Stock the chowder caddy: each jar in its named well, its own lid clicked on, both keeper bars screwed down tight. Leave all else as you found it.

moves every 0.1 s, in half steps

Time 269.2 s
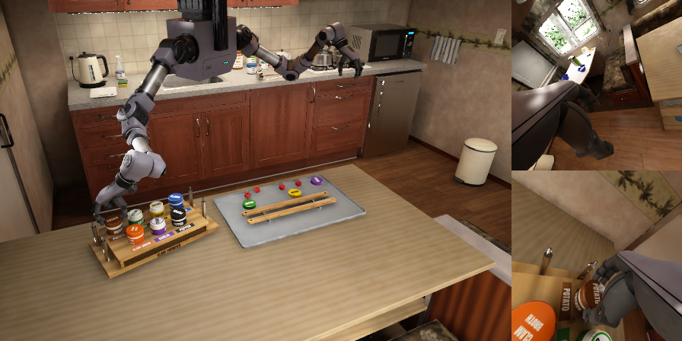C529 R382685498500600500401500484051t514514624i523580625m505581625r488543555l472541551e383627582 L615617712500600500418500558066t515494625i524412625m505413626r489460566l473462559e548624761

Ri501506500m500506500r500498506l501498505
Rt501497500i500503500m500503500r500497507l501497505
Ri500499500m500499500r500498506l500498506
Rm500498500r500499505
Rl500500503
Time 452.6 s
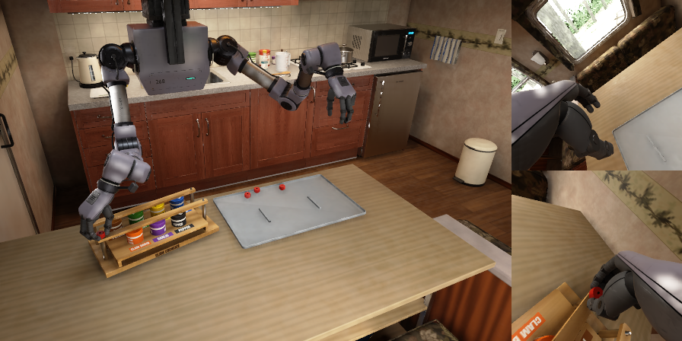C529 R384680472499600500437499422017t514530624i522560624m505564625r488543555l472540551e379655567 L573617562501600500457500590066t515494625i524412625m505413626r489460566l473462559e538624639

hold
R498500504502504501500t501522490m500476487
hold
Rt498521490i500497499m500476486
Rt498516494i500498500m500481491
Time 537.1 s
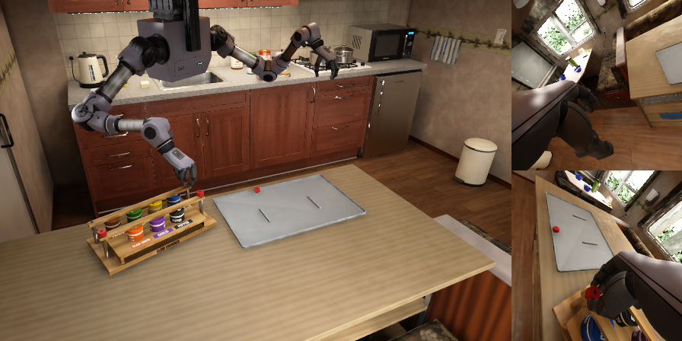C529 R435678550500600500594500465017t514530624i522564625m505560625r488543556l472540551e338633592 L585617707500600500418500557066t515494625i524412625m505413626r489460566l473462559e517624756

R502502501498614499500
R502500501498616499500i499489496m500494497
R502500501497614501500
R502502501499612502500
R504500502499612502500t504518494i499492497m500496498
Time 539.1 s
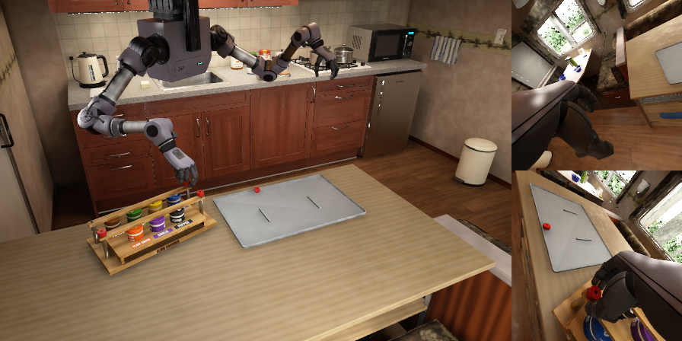C529 R435679550499600498593500463032t515523624i523570625m505570625r489540566l473538559e338632592 L585617707500600500418500557066t515494625i524412625m505413626r489460566l473462559e517624756

R499500497503396499500
R499500497503398499500
R501498498503394499500
R503496499503388499500
R504496502503386499500i500501500
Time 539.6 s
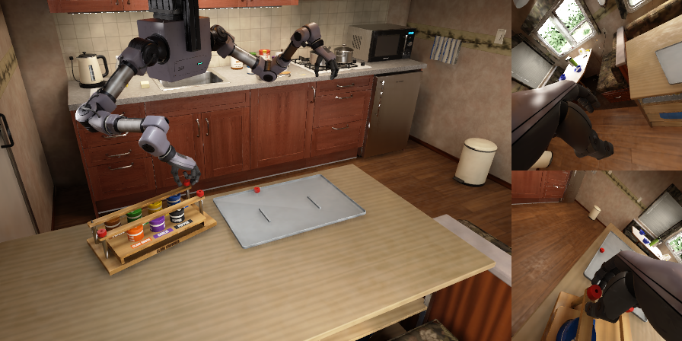C529 R435679550501600499585500553032t515523624i523570625m505570625r489540566l473537559e349628580 L585617707500600500418500557066t515494625i524412625m505413626r489460566l473462559e517624756

R502498501503396499500t500504500i500498500m500496500
R502498501502414501500t500507500i499494500m500495500
R500498500501444503500t500507500i499490500m500495500
R500500500501470503500i499494500m500495500
R498500499501506503500t500499500i500499500m500495500
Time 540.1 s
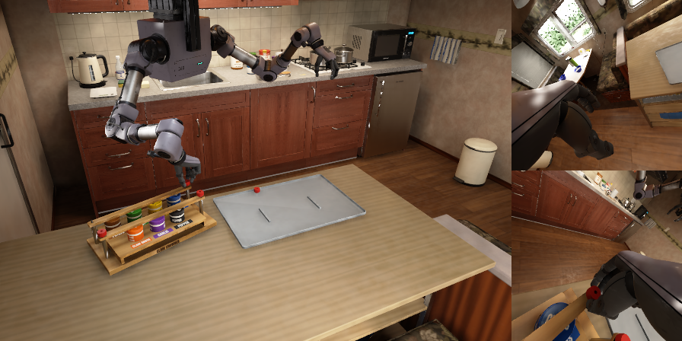C529 R436678550502600501536499593021t515529625i522565626m505564625r489540566l473537559e371639580 L585617707500600500418500557066t515494625i524412625m505413626r489460566l473462559e517624756

R500500500501540503500t501507498i500497499m500497499
R498500499499572502500t502519494i499491497m500493496r500500498l500500498
R498502499499594502500t504530488i499486495m500488493r500500497
R498502499500608500500t504530488i499485495m500488494l500500497
R498500499500612500500i499484494m500487494r500500497
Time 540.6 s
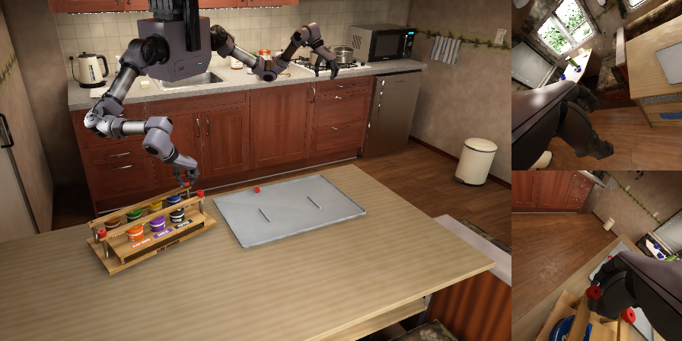C529 R435679550500600500579500562017t514531624i522564625m505562624r489540564l473537557e350629580 L585617707500600500418500557066t515494625i524412625m505413626r489460566l473462559e517624756

R499500502499610497500r500500497l500500498
R501500503499606497500l500500498
R501500503499604497500r500500497l500500498
R504500502499606497500
R502500501498610499500i499484495m500488495r500501497l500501498
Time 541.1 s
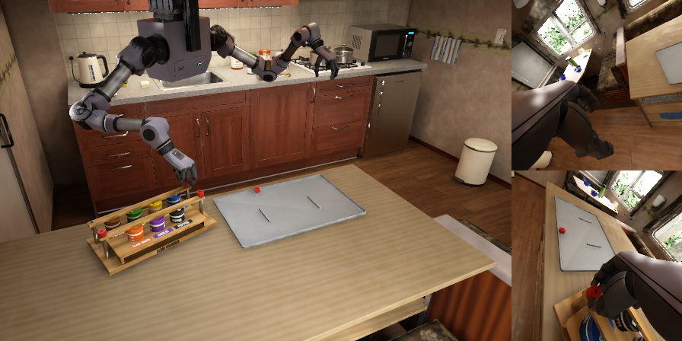C529 R435679550500600500593500464017t514531624i522564625m505561624r489540559l473537554e337630591 L585617707500600500418500557066t515494625i524412625m505413626r489460566l473462559e517624756

R503500499498614499500
R503498499498614499500
R503500499497614501500t505528489i499485495m500489495r500501499l500501498
R503500499499614502500
R503500499499612502500t505526490i499487496m500491496r500501499
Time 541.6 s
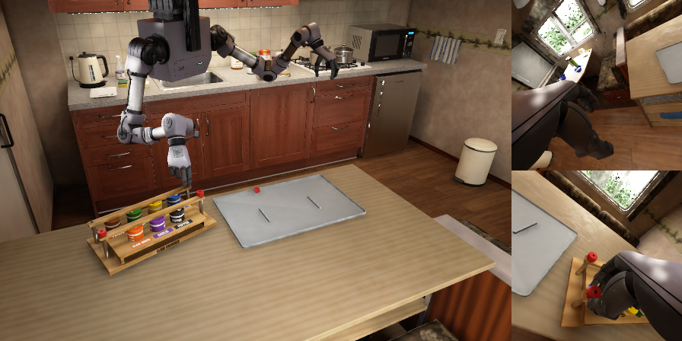C529 R435679550500600500520500402017t514531624i522563625m505561624r488542557l473539551e370661621 L585617707501600500418500557066t515494625i524412625m505413626r489460566l473462559e517624756

R503500499499606502500t503515496i499493498m500495498
R503500499499588502500t500502500i500499500m500499500r500499500l500500501
R504500497499564502500t500499500i500501500m500501500r500499501
R503500499499536502500
R501500498499504502500i500501500m500501500
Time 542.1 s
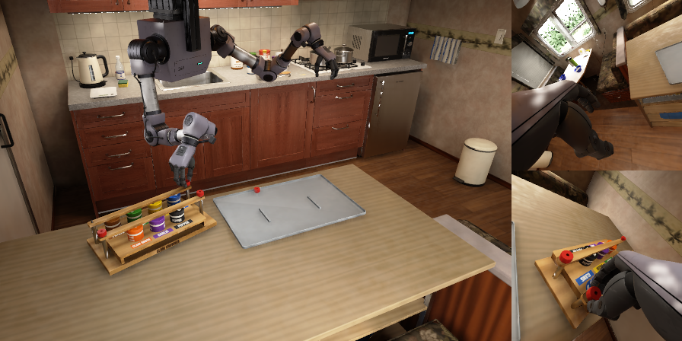C529 R435679550499600500455499411021t512527624i522564625m505563625r488541557l472539552e393662625 L585617707501600500418500557066t515494625i524412625m505413626r489460566l473462559e517624756

R500500500499468502500t501500500i500502500
R500500500500436500500t501497500i500505500m500504500
R500500500500410500500t502495500m500506500r500499504l500499503
R499500497500396500500t502496500m500506500r500499505l500499505
R498500499500388500500t501498500r500499506l500498505
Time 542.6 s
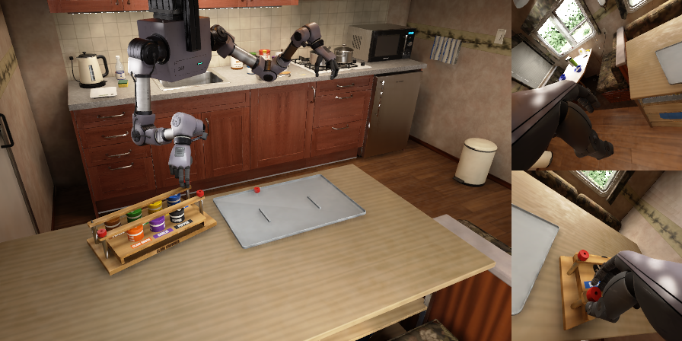C529 R436679550499600499512499401031t514523624i522569625m505568625r489541560l473538555e375662623 L585617707500600500418500557066t515494625i524412625m505413626r489460566l473462559e517624756

R498498499501386498500r500500505l500499504
R499498502501390498500t500501500r500500504l500500503
R501498503503390499500
R501500503503388499500l500500501
R500500500504392497500
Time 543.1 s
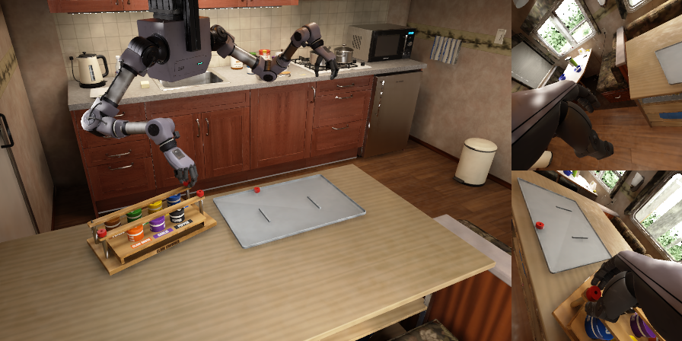C529 R435679550499600498590500456031t515524624i523570625m505570625r489540566l473538559e339635594 L585617707500600500418500557066t515494625i524412625m505413626r489460566l473462559e517624756

R498500499504394497500
R499498497503396499500
R500498496503396499500
R503498499503392499500
R502496501503388499500
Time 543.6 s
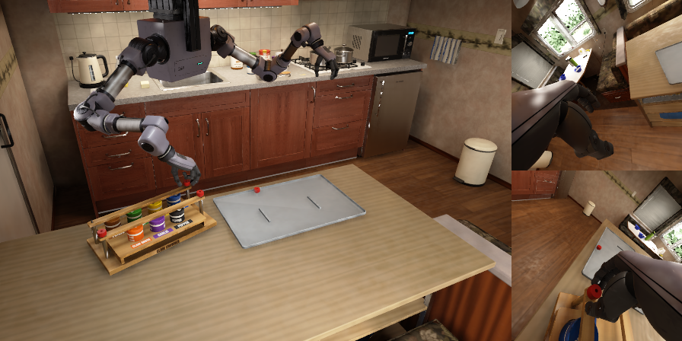C529 R435679550501600499589500547031t515524624i523570625m505570625r489540566l473537559e347627580 L585617707500600500418500557066t515494625i524412625m505413626r489460566l473462559e517624756

R503498504503392499500t500503500i500498500m500498500
R502498501502408501500t500505500i499495500m500495500
R502498501502428501500t500505500i499491500m500492500
R500498500501460503500t500505500i500495500m500496500
R500500500501482503500t500499500i500499500m500496500
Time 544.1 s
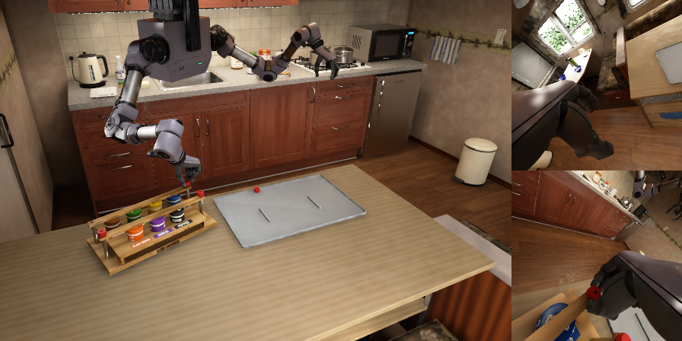C529 R436679550502600501537499593021t515528625i522564626m505563625r489540566l473537559e371639580 L585617707501600500418500557066t515494625i524412625m505413626r489460566l473462559e517624756

R498500499t501507498i500496499m500498499
Rt502519494i499489497m500493497r500500498l500500498
Rt503529489i499484495m500488495r500500497
Rt503525491i499486495m500490495l500500497
R500500500500508500500t503521494i499487496m500491497r500500497
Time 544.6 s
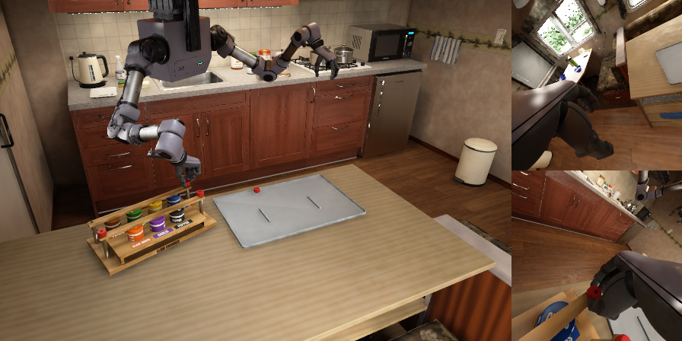C529 R436679550501600501535499594017t514530624i522564625m505561624r489540563l473537557e372639580 L585617707500600500418500557066t515494625i524412625m505413626r489460566l473462559e517624756

R500500500500532500500r500500497l500500498
R498500499500560500500m500492497l500500498
R498500499500586500500t503521493r500500497l500500498
R498500499500602500500
R498502499500612500500t504522492i499486495m500490496r500501497l500501498
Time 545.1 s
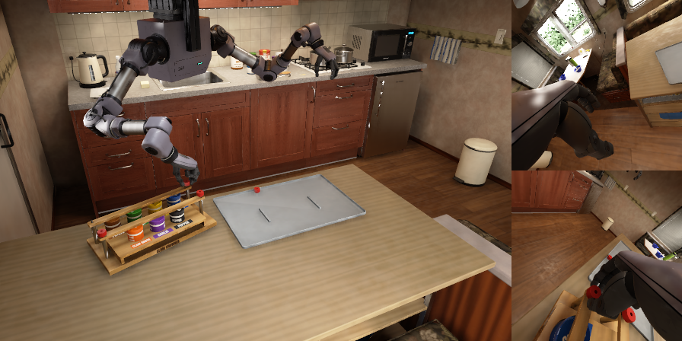C529 R435679550500600500579500561017t514531624i522564626m505562625r489540559l473537554e352631580 L585617707500600500418500557066t515494625i524412625m505413626r489460566l473462559e517624756

R498502499498614499500l500501498
R499502502498608499500r500501498
R501500503499602497500i499485495m500491496r500501499l500501498
R501500503499604497500r500501499
R502500501499610497500
